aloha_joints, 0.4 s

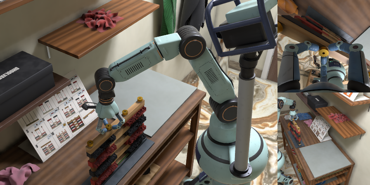R joints -19 17 92 -2 63 136, 468 161 284, 0 1 -100, -43 -90 -1, 30, tips 0 -23 132, 20 10 132, -20 11 132. Torso joints 285. Base. Camera 191 1180 1289, 11 -78 -61, -99 -14 -1
[-0.333, 0.305, 1.610, -0.040, 1.102, 2.368, 0.21, 0.000, -0.023, 0.132, 0.020, 0.010, 0.132, -0.020, 0.011, 0.132, 0.285, 0.000, 0.000, 0.000]

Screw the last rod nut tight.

[-0.335, 0.307, 1.609, -0.046, 1.103, 1.477, 0.22, 0.000, -0.023, 0.132, 0.021, 0.012, 0.133, -0.020, 0.011, 0.132, 0.285, 0.000, 0.000, 0.000]
